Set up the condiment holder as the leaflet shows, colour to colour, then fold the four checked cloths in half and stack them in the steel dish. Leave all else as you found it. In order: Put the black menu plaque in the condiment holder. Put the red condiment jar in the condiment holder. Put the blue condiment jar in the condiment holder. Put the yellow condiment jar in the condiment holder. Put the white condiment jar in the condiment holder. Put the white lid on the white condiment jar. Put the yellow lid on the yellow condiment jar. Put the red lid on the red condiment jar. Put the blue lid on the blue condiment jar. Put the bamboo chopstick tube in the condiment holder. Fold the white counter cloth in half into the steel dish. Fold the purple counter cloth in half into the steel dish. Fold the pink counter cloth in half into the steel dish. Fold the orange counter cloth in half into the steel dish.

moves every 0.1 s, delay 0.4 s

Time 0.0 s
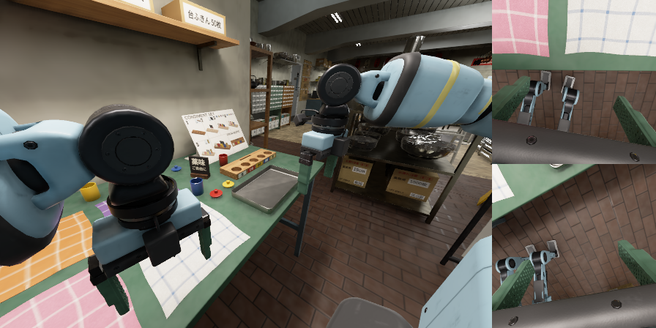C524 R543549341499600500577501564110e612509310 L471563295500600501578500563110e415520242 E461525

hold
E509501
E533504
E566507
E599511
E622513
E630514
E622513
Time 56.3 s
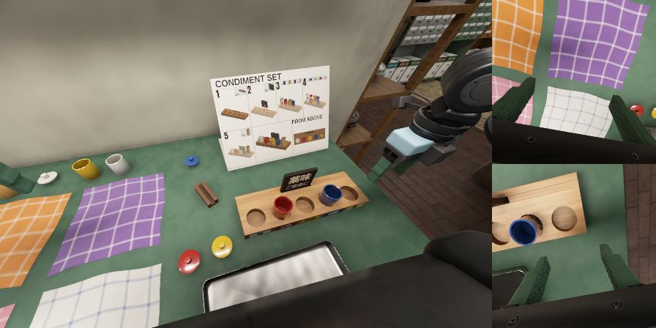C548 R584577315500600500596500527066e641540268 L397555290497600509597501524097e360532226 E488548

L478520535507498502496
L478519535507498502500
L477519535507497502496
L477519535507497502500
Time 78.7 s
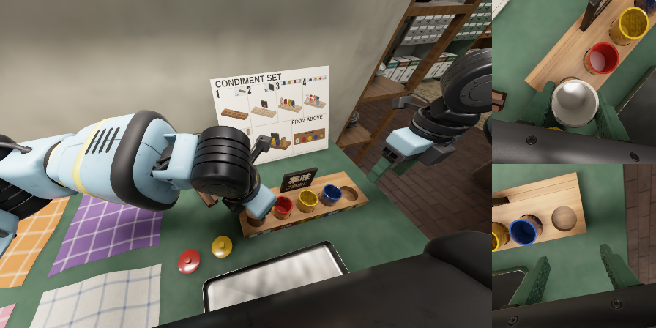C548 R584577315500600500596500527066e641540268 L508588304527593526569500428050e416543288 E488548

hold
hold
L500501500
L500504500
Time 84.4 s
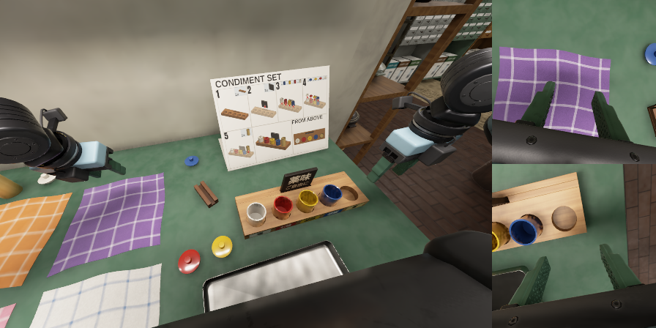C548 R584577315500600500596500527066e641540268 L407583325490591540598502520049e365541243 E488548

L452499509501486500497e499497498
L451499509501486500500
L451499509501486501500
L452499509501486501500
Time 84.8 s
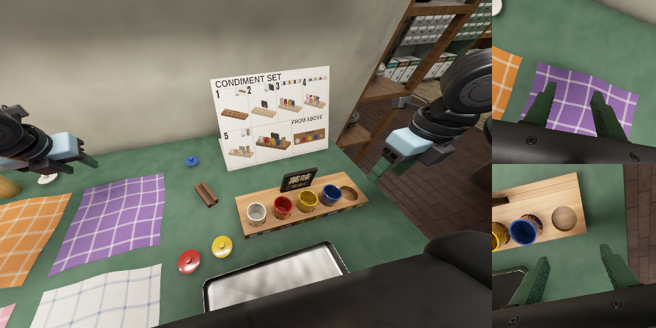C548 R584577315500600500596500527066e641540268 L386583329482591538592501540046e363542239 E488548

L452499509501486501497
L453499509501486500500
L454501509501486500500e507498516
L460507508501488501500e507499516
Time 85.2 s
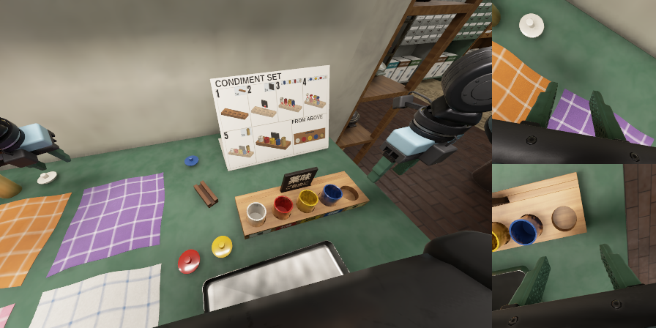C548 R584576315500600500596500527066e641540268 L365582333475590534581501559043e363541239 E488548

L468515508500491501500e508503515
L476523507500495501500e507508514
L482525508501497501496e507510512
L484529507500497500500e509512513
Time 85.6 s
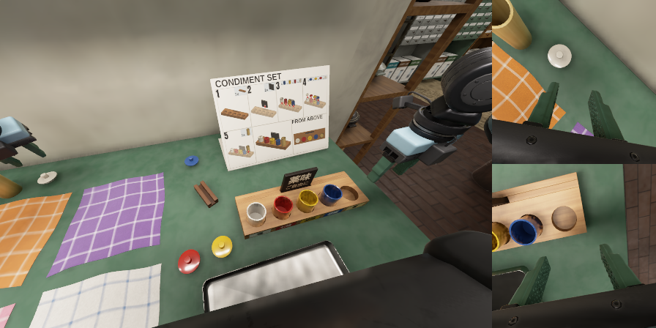C548 R584577315500600500596500527066e641540268 L345583337468590529567500574040e365541244 E488548

L486529507500497500500e509510516
L488524506
L491515504501498501500
L495508501
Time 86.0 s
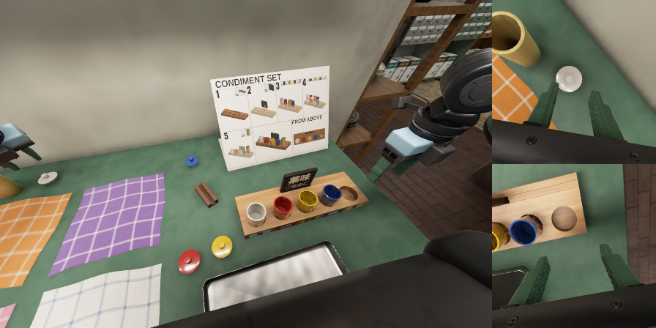C548 R583577316500600500596500527066e641540268 L333591340465590526559500580037e369544250 E488548

L499503501500500500500
hold
hold
L500503499
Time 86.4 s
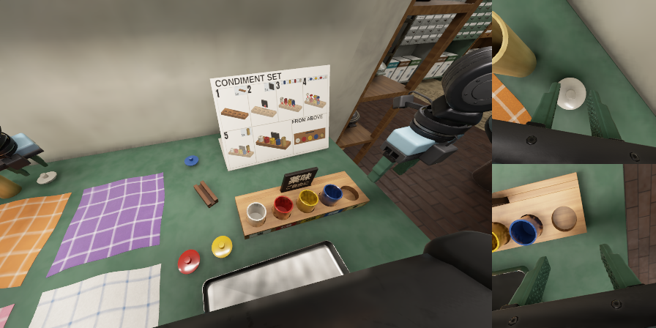C548 R584576315500600500596500527066e641540268 L328601342464590525556500583036e372547255 E488548

L500507499500500500497
L500512500
L500515500
L500514500
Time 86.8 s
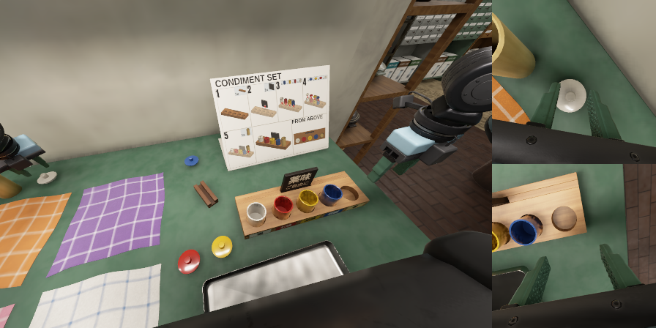C548 R584576315500600500596500527066e641540268 L328602343464590525557500582036e373548256 E488548

L500510500
L500505500
hold
hold
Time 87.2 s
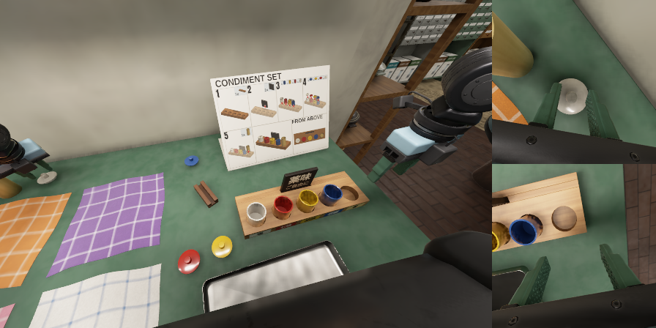C548 R584576315500600500596500527066e641540268 L328606342464590525557500582033e373550256 E488548

L500500500500500500497
hold
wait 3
L500501500500500500497
hold
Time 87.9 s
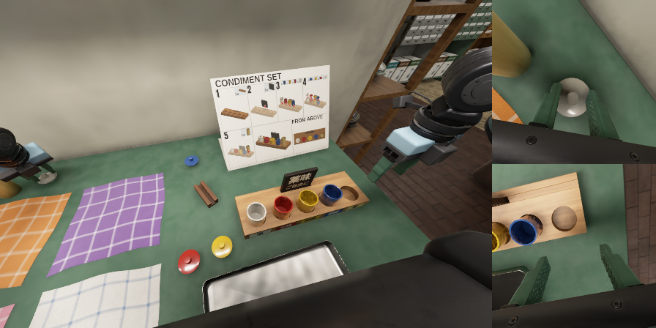C548 R584576315500600500596500527066e641540268 L328609342464590525557500583033e373551256 E488548

L500500500500500500497
hold
L500500500500500500497
hold
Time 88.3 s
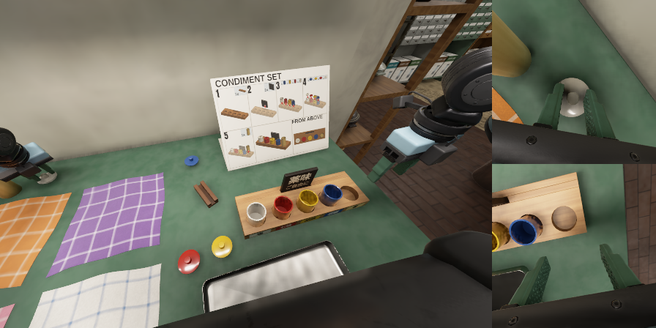C548 R584576315500600500596500527066e641540268 L328609342464590525556500583027e373551256 E488548

L499500500500500500497
hold
L500500500500500500497
hold
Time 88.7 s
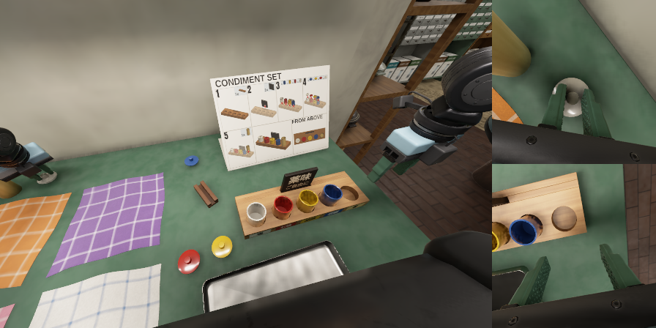C548 R584576315500600500596500527066e641540268 L328609342464590525556500583021e373551256 E488548

L500500500500500500497
hold
L500500500500500500497
hold
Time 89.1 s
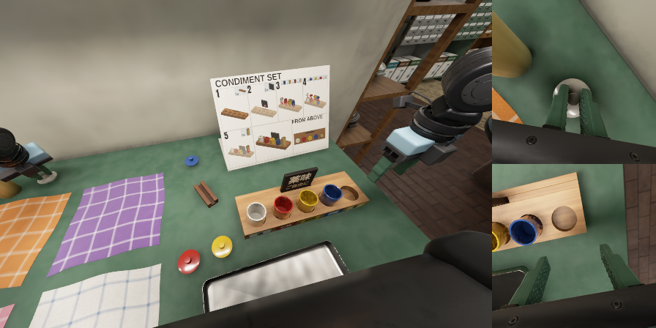C548 R584576315500600500596500527066e641540268 L328609342464590525556500583015e373551257 E488548

hold
L502491499
L504480498
L506466497
L509459496
L515461495500502500500
L522470494500504500500e491487486
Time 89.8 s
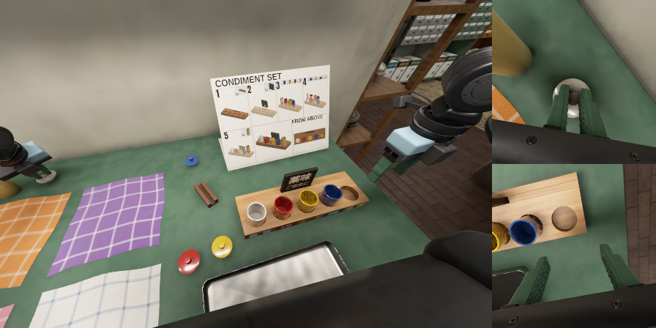C548 R584576315500600500596500527066e641540268 L328607342464590525557500583014e373550256 E488548

L532482493500508500500e489490481
L541492492499512500500
L546499490499514499500
L548496492500514499500
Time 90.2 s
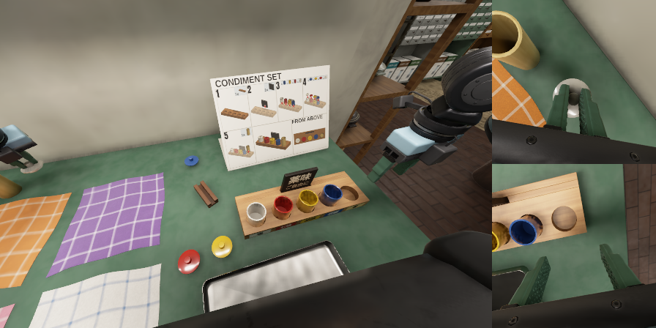C548 R584576315500600500596500527066e641540268 L333590340464590526558500581014e369545251 E488548

L548499491500513499500
L548499492500513499500
L548499491500514499500e497498492
L548499491500514500500e499497497
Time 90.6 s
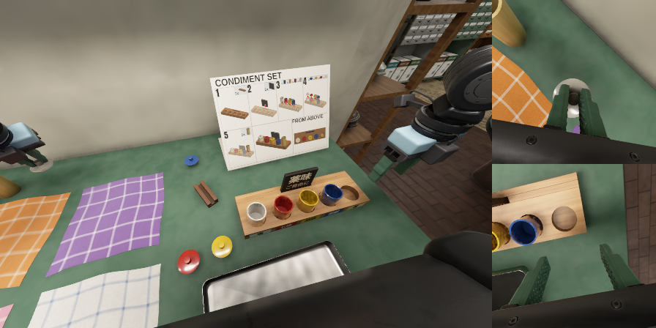C548 R584576315500600500596500527066e641540268 L351586336469590531571500570014e365542243 E488548

L547499491500514500500e500499499
L548500491499514499500e500500500
L547498491500514499500
L547498491500513500500
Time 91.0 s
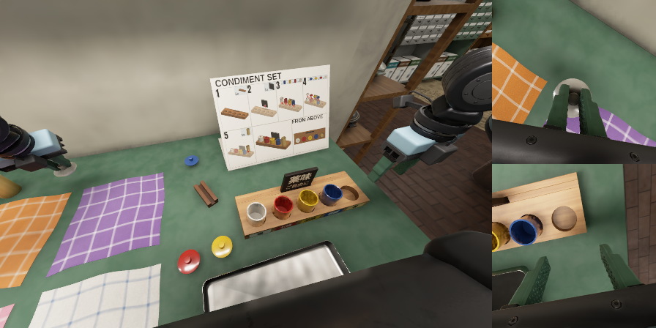C548 R584576315500600500596500527066e641540268 L372586333476590537584500554014e363542239 E488548

L548498491500513500500
L548498491499514500500
L548498491499514499500e505497512
L547498491500513499500
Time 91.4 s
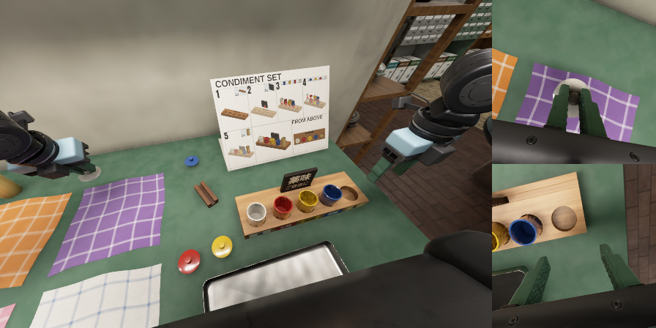C548 R584577315500600500596500527066e641540268 L392586329484590541593500536014e363542239 E488548

L547498490500513500500
L548498490500514500500
L548498491500514499500
L547499490500513499500e514498522
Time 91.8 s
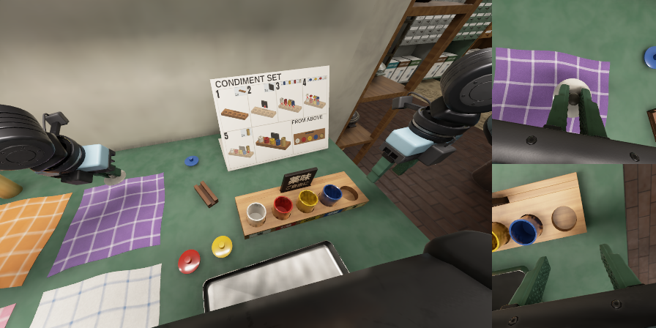C548 R584577315500600500596500527066e641540268 L413585325493590543599500517014e365542243 E488548

L547499490500513500500e516496524
L547498490500514500500e518497525
L547497490500514500500e519499525
L548498490500514500500e521500526
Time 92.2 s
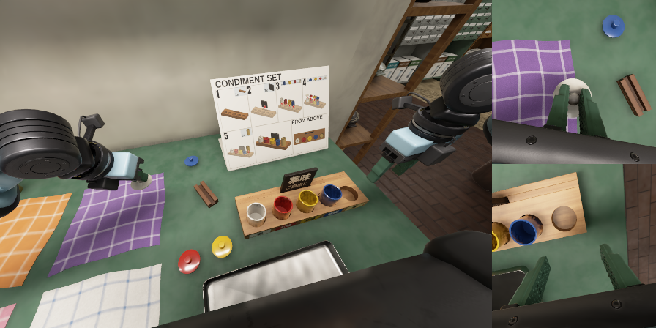C548 R584577315500600500596500527066e641540268 L433584321502590544600500496014e369543251 E488548

L548498490500513499500e524499526
L547499490499513499500e525499525
L547498490500514500500e528498525
L547498490500514500500e531500525
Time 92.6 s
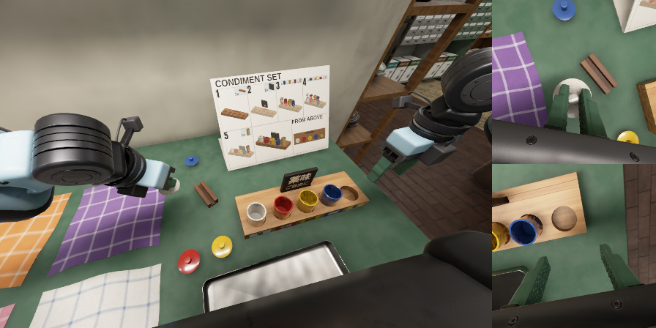C548 R584576315500600500596500527066e641540268 L451583317509590543598500479014e376541261 E488548

L547498490500513500500e532499524
L547498489500513499500e534499522
L547498489500514499500e535499520
L546498490500514500500e535498518
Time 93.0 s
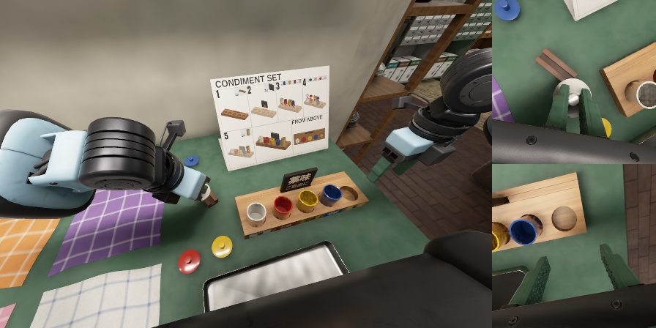C548 R584577315500600500596500527066e641540268 L475583312518590540590500457014e388541273 E488548

L542500491500513500500e533499515
L535505492500510499500e527502511
L521511495500506499500
L508514498
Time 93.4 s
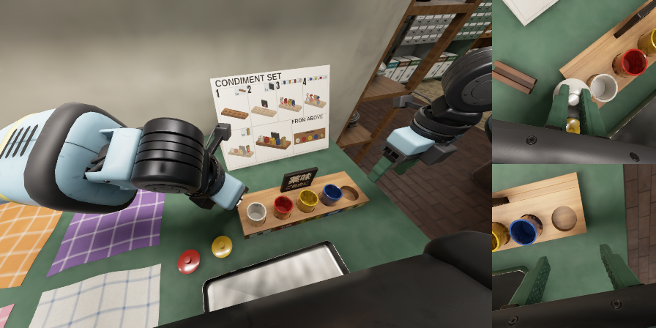C548 R584576315500600500596500527066e641540268 L495582307526590535580500440014e402540282 E488548

L501514499
L500511499
L500506500
hold
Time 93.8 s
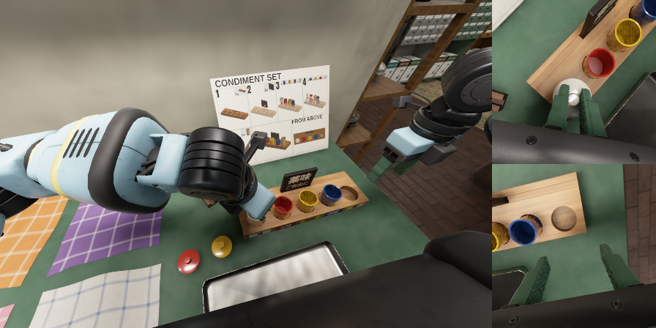C548 R583576315500600500596500527066e640540268 L507585304531590531572500430014e413541287 E488548

hold
hold
L500501500
L500502500
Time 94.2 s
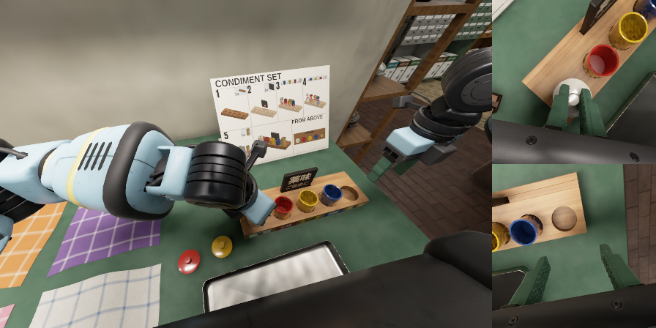C548 R584576315500600500596500527066e641540268 L508589304531590531572500430014e414544287 E488548

L500504500
L500505500
L500506500
L499505500
L499504500
L500503500
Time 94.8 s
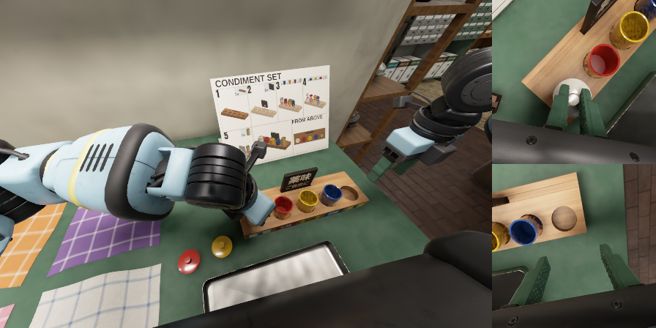C548 R584576315500600500596500527066e641540268 L508590304531590531572500430014e414545287 E488548

hold
hold
hold
L500502500
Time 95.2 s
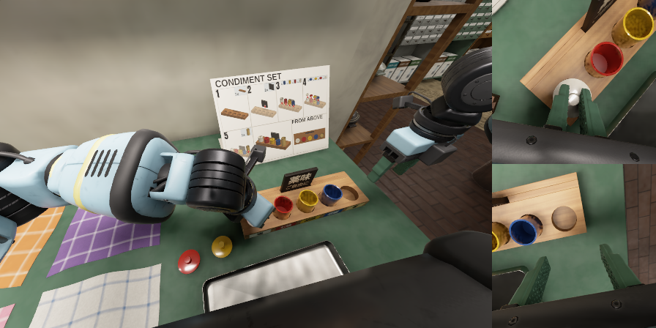C548 R584576315500600500596500527066e641540268 L508592304531590531572500430014e413546287 E488548

L500504500
hold
hold
L500502500500500500520
hold
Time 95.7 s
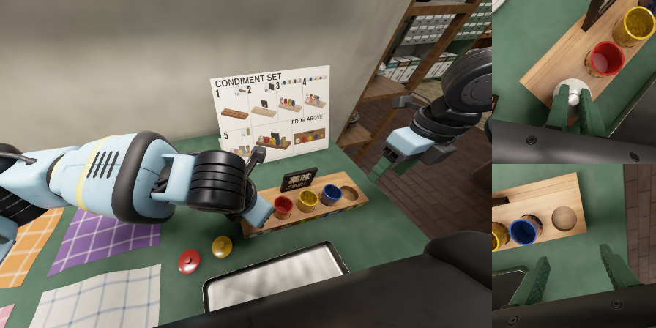C548 R584576315500600500596500527066e641540268 L508592304531590531572500430014e413546287 E488548

hold
hold
hold
hold
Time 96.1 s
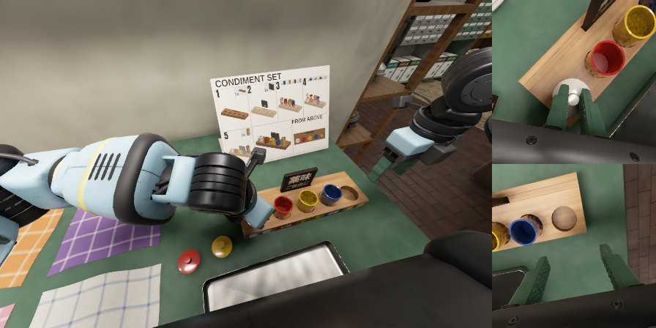C548 R584576315500600500596500527066e641540268 L508593304531590532572500430023e413547287 E488548

L499492500
L498481500
L495470501500499500503
L489468502500498500504
L475477504500494500500e481484492
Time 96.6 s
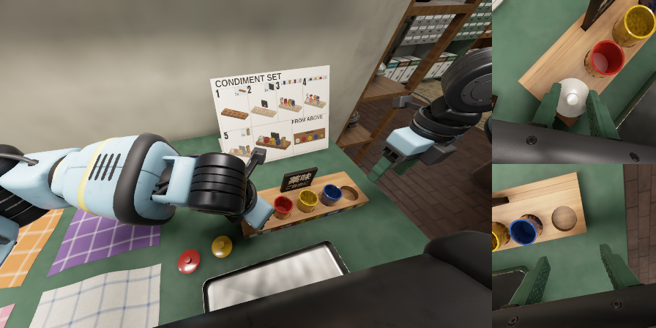C548 R584576315500600500596500527066e641540268 L508593304531590531572500430034e413547287 E488548

L461489505500490500500e469490486
L453496506500489500500
L452499506500489500504
L452499506500488501500
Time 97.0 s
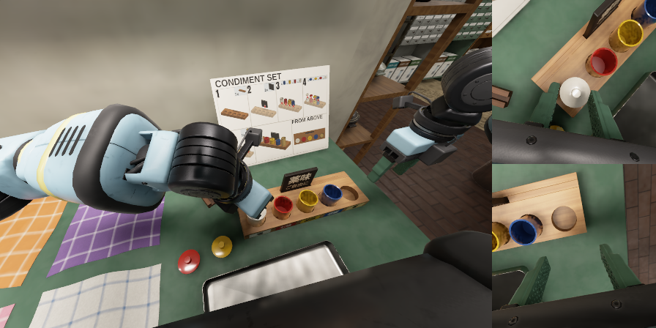C548 R584576315500600500596500527066e641540268 L505582304530590532573500431038e411541287 E488548

L452499506500488501500
L451499506500489500500e465499471
L451500506500489500505e466498469
L451499506500488501500
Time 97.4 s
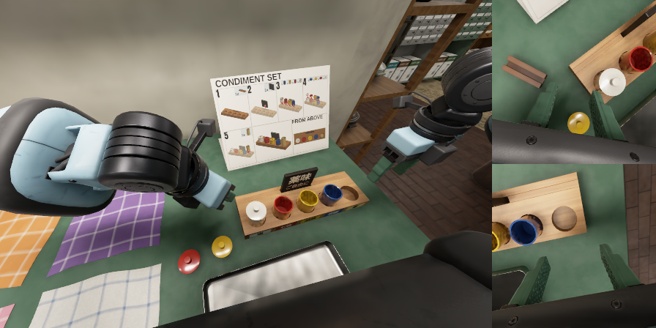C548 R584576315500600500596500527066e641540268 L484579307524590537584500445042e396539279 E488548

L452499506500488501500
L451499506501488500500
L451500505501488500504
L451499505500489500500
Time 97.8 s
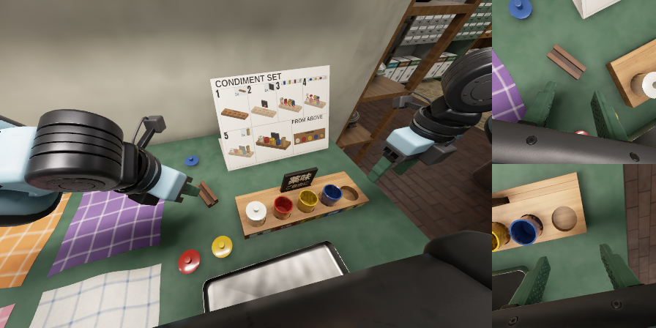C548 R584576315500600500596500527066e641540268 L466579309519590540591500458047e381539267 E488548

R499500500 L451499506500489500500e484497469
R491500497500499500500 L451499506500488501500
R481501494500497500496 L452499506500488501504
R469501491500495500500 L451500506500488500500
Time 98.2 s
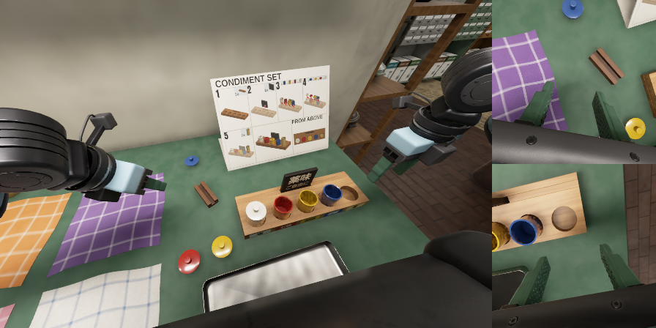C548 R584576315500600500596500527066e641540268 L444578312511589544597500475051e370540253 E488548

R461501488500495500500 L451499506501488500500
R457501487500494500497 L451499505501488500500
R457501487500494500500 L451499505500489501504
R457501487500494501497 L451499505500489501500
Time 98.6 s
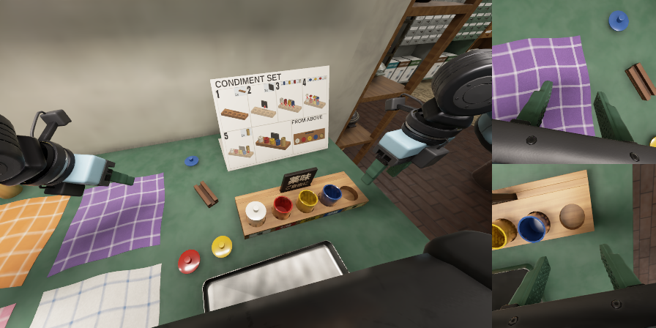C548 R579577314500600500596500529066e639540271 L423578314503589545600501492055e363540240 E488548

R457501487500494501500e471500534 L451499505500488500500e497497485
R456501487500494501500e467499534 L451499505501488500500e497497487
R456502486500494500496e463500534 L451499506501489500504e498499491
R457502487499494500500e460499532 L451500505500488500500e499500493
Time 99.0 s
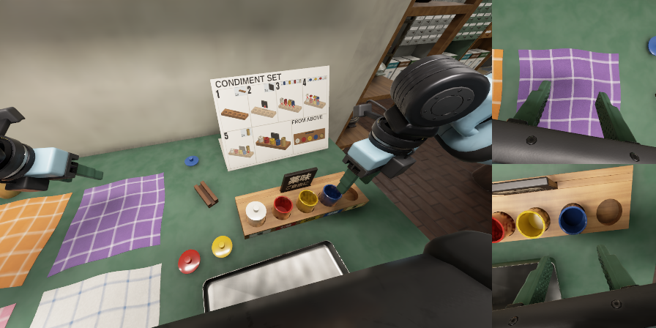C548 R562577309501600500593499537059e631542284 L402578317495589545600501510059e360541230 E488548

R457501487499493501496e459491528 L452499505500488501500e500499495
R457501487500494501500e457489525 L451499505501488501500
R457501486500494501497e455491522 L451499504501489501505
R457501487500494501500 L451499504500489500500
